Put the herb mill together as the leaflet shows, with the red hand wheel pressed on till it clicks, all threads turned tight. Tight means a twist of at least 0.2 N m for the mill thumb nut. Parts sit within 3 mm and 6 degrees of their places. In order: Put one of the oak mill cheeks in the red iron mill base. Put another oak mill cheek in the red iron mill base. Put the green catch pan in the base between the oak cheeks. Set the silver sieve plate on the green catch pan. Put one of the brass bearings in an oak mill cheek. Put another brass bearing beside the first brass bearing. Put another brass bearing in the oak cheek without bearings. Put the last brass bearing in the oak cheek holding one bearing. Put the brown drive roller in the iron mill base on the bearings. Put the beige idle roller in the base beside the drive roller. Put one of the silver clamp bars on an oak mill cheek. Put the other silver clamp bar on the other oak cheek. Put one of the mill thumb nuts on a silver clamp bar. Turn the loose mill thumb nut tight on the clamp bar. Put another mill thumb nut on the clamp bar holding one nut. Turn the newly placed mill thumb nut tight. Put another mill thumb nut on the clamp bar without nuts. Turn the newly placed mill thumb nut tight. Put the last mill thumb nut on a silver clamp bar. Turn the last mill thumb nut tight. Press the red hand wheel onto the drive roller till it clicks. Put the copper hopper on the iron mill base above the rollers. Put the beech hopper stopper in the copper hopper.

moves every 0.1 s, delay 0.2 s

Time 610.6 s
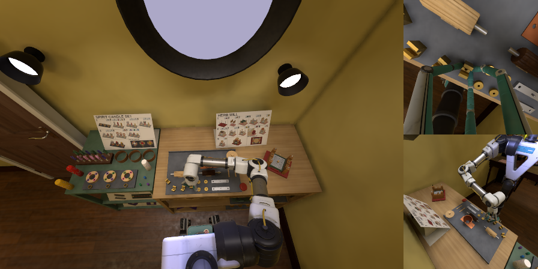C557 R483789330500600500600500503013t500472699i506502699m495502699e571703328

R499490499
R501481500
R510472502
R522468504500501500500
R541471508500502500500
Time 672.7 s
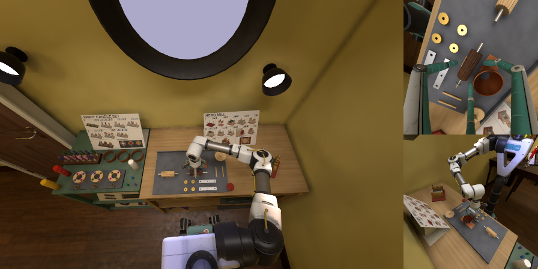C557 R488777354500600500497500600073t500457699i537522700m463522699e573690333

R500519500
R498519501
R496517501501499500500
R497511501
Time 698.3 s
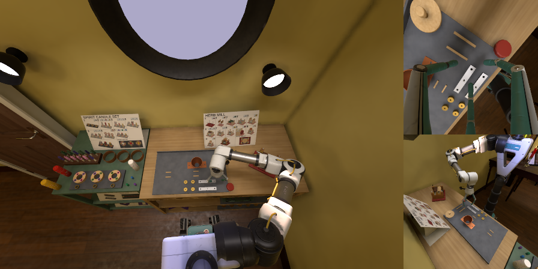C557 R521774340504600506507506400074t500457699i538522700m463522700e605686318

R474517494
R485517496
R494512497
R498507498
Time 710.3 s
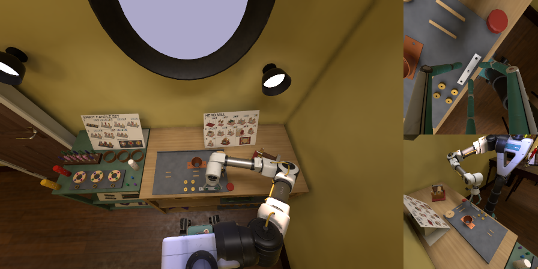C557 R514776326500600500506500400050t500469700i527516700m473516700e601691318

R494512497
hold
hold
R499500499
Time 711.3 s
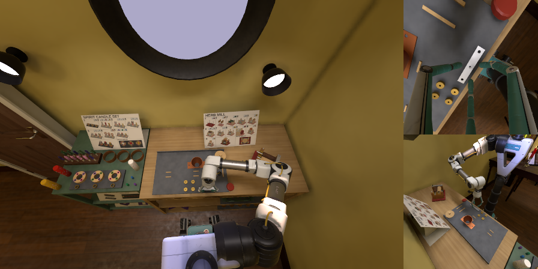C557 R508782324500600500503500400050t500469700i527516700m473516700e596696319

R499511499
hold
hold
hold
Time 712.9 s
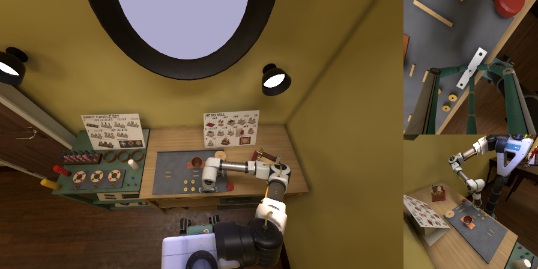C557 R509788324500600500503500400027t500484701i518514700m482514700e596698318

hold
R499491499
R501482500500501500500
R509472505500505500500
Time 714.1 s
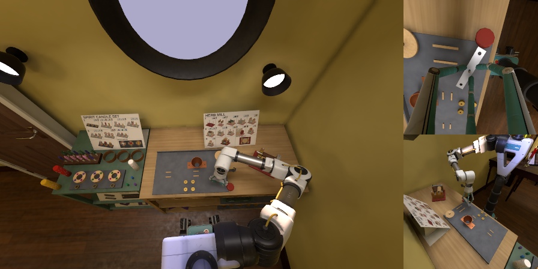C557 R530773336500600500460500408027t500482701i518511699m483512699e611688311

R564480537501544499500
R563480536501544499500
R564480536501544499500
R564480536501544499500
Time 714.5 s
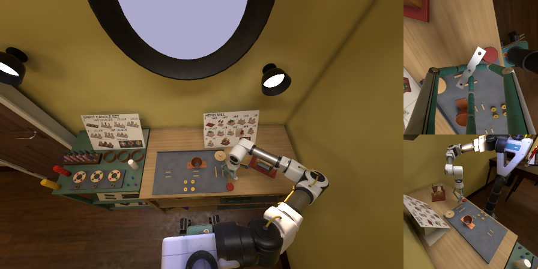C557 R547769346501600499427500432027t500482701i518511699m483512699e621680302

R564480537501544499500
R564480537501544499500
R564480536501544498500
R563480536501544498500
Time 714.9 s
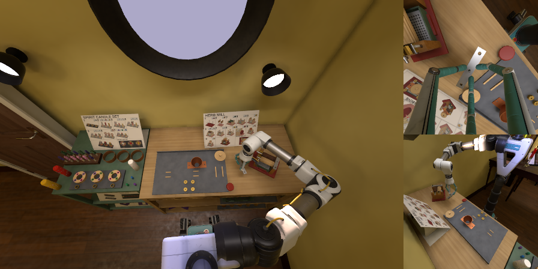C557 R569762359501600499402501479027t500482701i518511699m483512699e627675296

R561480534502543498500
R557481532502538499500
R552484529502532499500
R544488525501523499500
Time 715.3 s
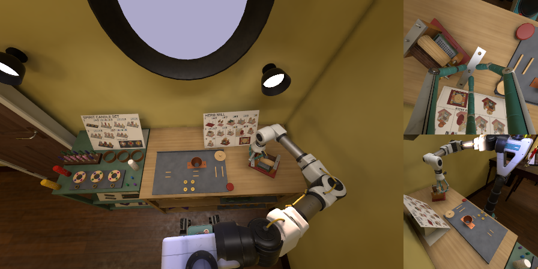C557 R589757371503600499403503525027t500482701i518511699m483512699e629672293

R536494520501516499500
R523502513
R513508507e498500504
R506508502
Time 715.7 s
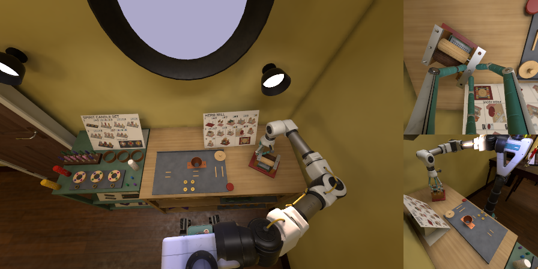C557 R602754379503600499413503548027t500482701i518511699m483512699e628671294

hold
hold
R499499498500501500500
hold
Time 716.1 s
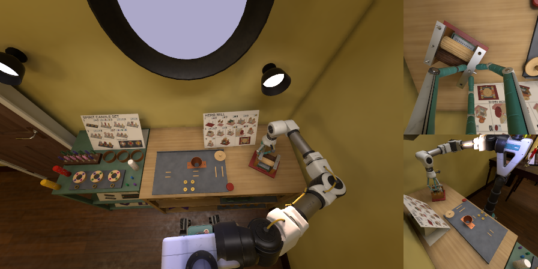C557 R605756380503600500414503550027t500482701i518511699m483512699e628671295

hold
R498499499
R496500500499500499500
R495501501498501498500
R495503501
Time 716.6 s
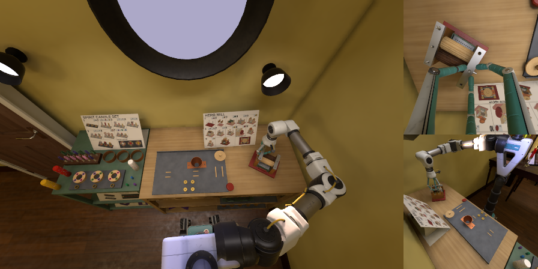C557 R605756380503600499414503551027t500482701i518511699m483512699e628671295

R496504501498501498500
R497506500
R499506499
R499506498
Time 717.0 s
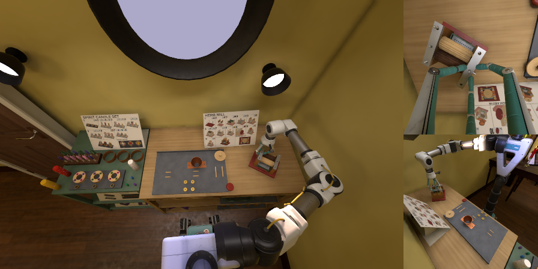C557 R604758380504600497415505552027t500482701i518511699m483512699e626671297

R499507499
R498506499
R498506499
R498506499
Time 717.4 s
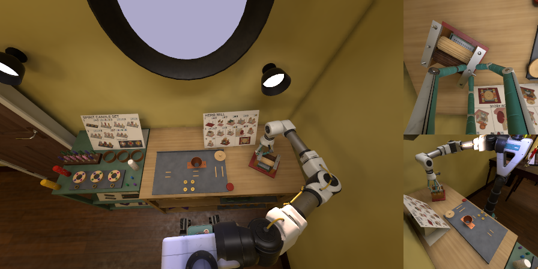C557 R604760380505600497415506552027t500482701i518511699m483511699e626672298

R499506499
R499506499
R499505499
hold
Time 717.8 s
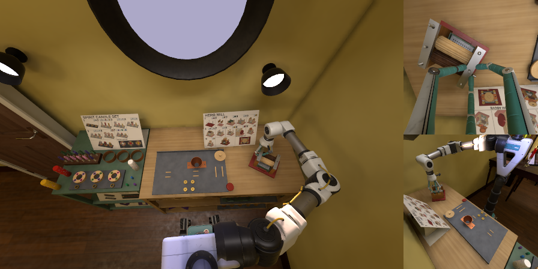C557 R604762380505600497415506552027t500482701i518510699m483511699e625673298

hold
hold
Rt500487499i514508500m487508500
Rt500489499i513508500
Rt500490499i513508500m487508500
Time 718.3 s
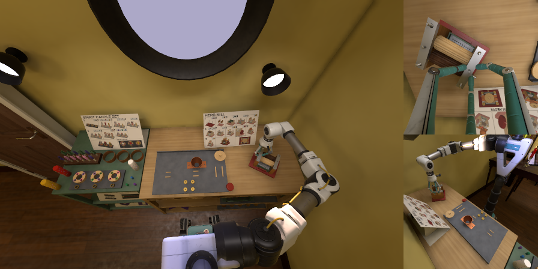C557 R604764381505600497415506552027t500482701i518510699m483511699e625674299

Rt500486499i507505500m492505500
R499498498t500492499i500501500m499500500
Rt500497500i498499500m502498500
Rt500503500i497498500
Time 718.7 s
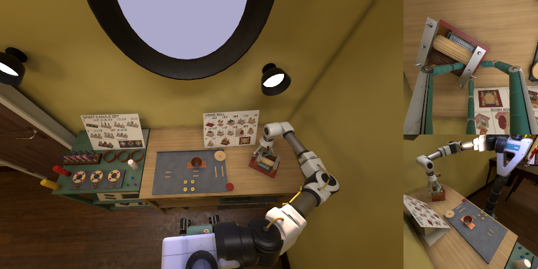C557 R604764380505600497415506552054t500471700i531518699m470519699e625674298

Ri498498500
hold
Rt500501500
hold
hold
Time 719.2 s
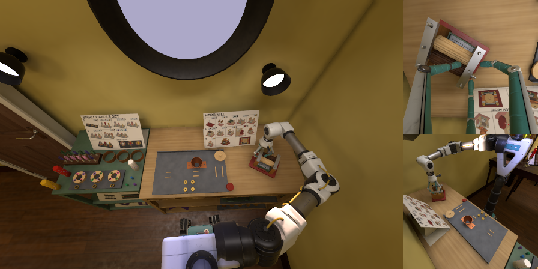C557 R604764380505600497415506552055t500466699i529517699m471517699e625674298

R498490499t500499500i500501500m499500500
R496481499
R487473496500497500500
R476472492500494501500
R458482485500485501500
R443494479499476501500
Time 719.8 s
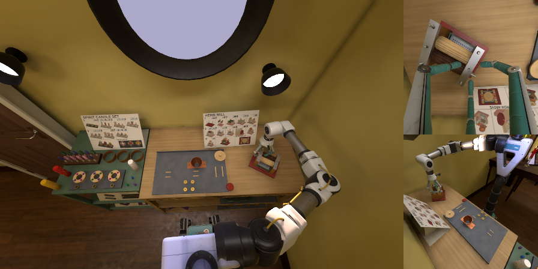C557 R604761380505600497415506552056t500466699i529517699m470517699e625673298

R432505475499467501500
R425511472498461502500
R423513472498459502500
R422513471499457502500
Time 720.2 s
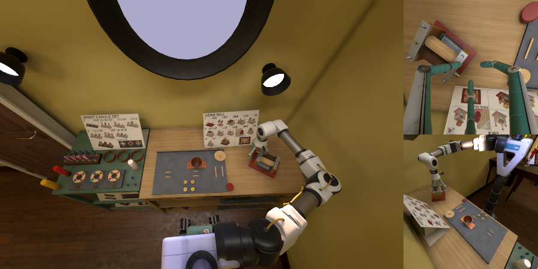C557 R589757376505600498406505533056t500465699i529517699m470517699e625672299

R422513471499457502500
R421513470499457503500e479514521
R421513470499457502500e476514524
R421513470499457502500
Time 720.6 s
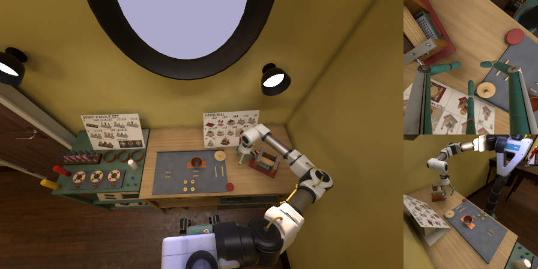C557 R565761367504600498401504489056t500465699i529517699m470517699e621677303

R422513471499456502500
R422513471499456502500
R422513471499456502500
R422513471500457502500
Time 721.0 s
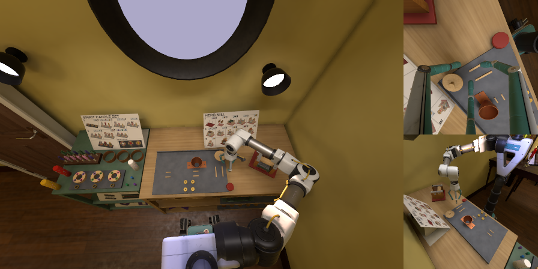C557 R541766359503600499416502446056t500465699i529517699m470517699e613682311

R422514470500457502500
R422513471500457502500e449514528
R425513472500458501500
R429512474501461501500
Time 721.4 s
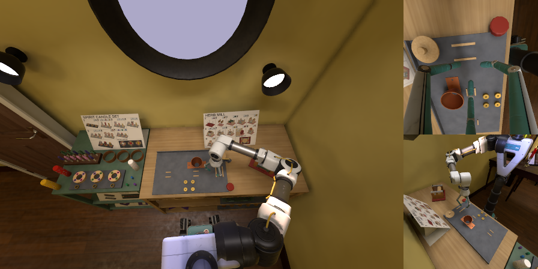C557 R518770350501600499450500414056t500465699i529517699m470517699e599688321

R435511475501467501500
R443510478501474501500
R453512482500482501500
R464514486500488501500
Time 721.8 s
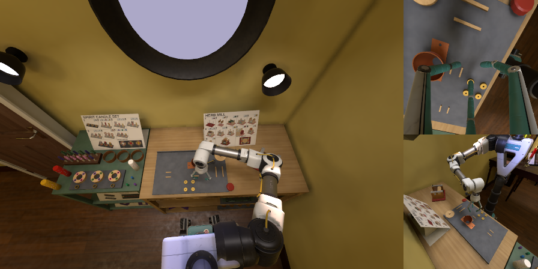C557 R499774343501600499486500401056t500465699i529517699m470517699e582692329

R476517490
R487517494
R494512497
hold
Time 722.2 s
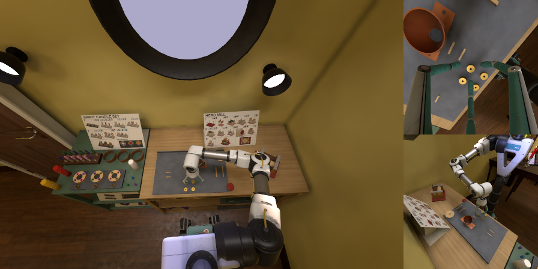C557 R485778338500600500506500400056t500465699i529517699m470517699e572695331

hold
hold
hold
R500506498t500502500i498498500m502499500
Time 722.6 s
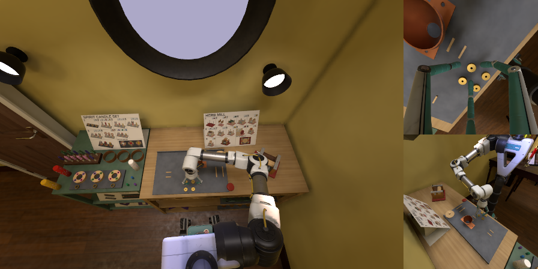C557 R483782338500600500507500400056t500465699i529517699m470517699e570697331

R501513497t500505500i496497500m504498500
R501517497
R500516498t500505500i496498500m503498500
Rt500504500i497498500m503498500
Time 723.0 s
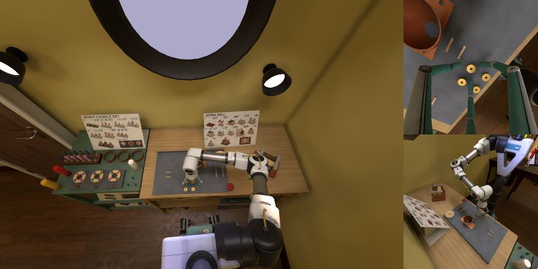C557 R483784337500600500507500400050t500469699i527515699m473516699e570698331

R499505499i496498499m503498499
Rt500511497i485492496m515491496
Rt500501500i500500501m500500501
Rt500507499i493496499m507495499
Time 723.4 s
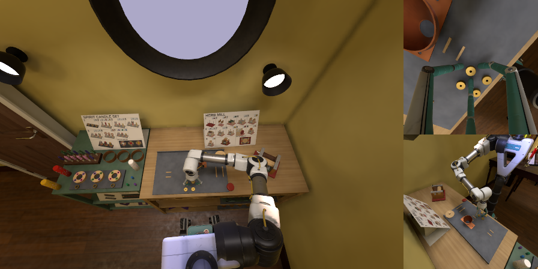C557 R483788337500600500507500400040t500474699i522513699m477514698e570700330

Rt500494502i508504503m493504503
Rt500500501i500499501m500500501
Rt500502501i498499501m502499501
Rt500505500i495498500m504498500
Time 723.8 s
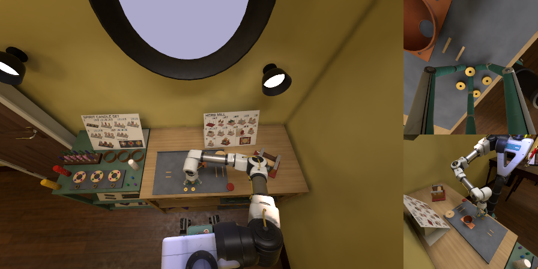C557 R483788337500600500507500400032t500477699i519511699m480511699e570700330

Rt500505500i495498500m504498500
Rt500505500i496497500m504498500
Rt500499500i496497500
Rt500504498i494496498m506497498
Rt500512495i485491493m515491494
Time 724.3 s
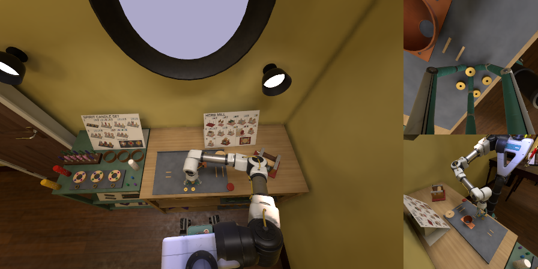C557 R483788337500600500507500400024t500481700i515509700m484510700e570700330

Rt500521493i476487489m523486490
Rt500521493i475486489m525485489
Rm526485488
Rm526484488
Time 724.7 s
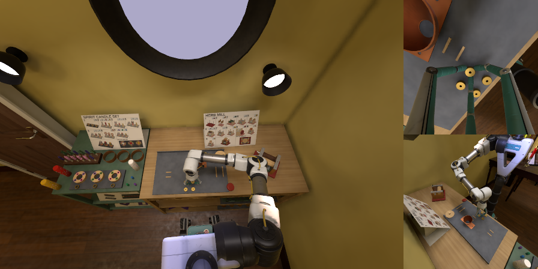C557 R483788337500600500507500400021t500483698i513507699m484509699e570700330

Rm525483488
Ri476488489
hold
hold
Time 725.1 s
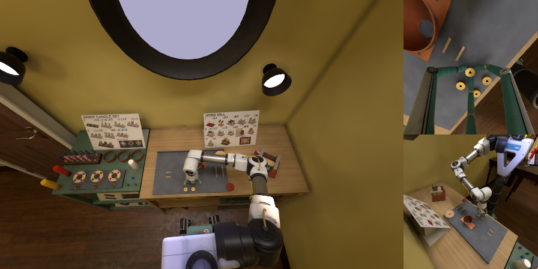C557 R483788337500600500507500400020t500483698i513507699m485510699e570700330

R500490499
R501481499
R506468501500498500500
R514460503500494500500
